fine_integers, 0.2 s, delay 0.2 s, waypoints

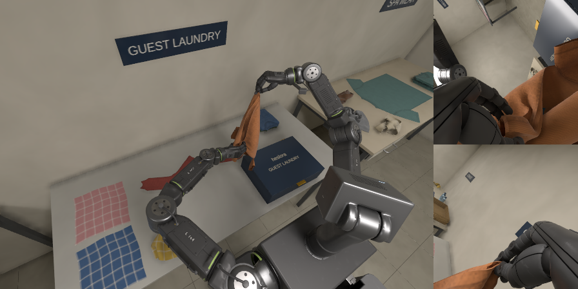R 584 -184 642, 29 46 -84, 44 71 55, 0, tips 15 39 103, 19 46 107, 4 36 104, -11 38 102, -24 40 91. L 550 -106 378, 62 -75 -21, 77 64 0, 28, tips 13 -18 104, 17 -60 106, 4 -58 105, -11 -59 102, -23 -64 92. Base. Camera 86 314 1116, 54 -34 -77, -49 -87 5
58385,-18356,64207,7900,27590,8194,0,1477,3916,10308,1923,4575,10658,360,3595,10410,-1062,3784,10175,-2368,4013,9128,54976,-10562,37829,7761,16525,-6287,2850,1287,-1790,10428,1730,-6002,10552,352,-5798,10510,-1081,-5855,10201,-2308,-6374,9155,0,0,0

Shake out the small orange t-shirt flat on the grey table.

58378,-18296,64227,8050,27511,8162,3,2088,7783,7192,1488,1531,8957,566,2441,9613,-1059,3768,10166,-2361,4010,9128,54950,-10668,37812,7731,16523,-6244,1545,1292,-2379,10432,1729,-5027,10556,352,-5001,10514,-1081,-5053,10203,-2310,-5573,9159,31,-4,-10
